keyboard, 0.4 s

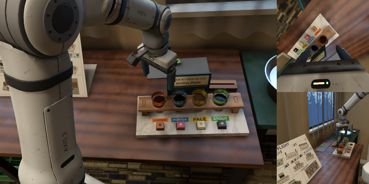R 1 594 536, 0 100 0, -74 0 67, 90. Base. Camera 789, -8 77 63, 99 10 0

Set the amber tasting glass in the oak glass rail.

> r24 s1
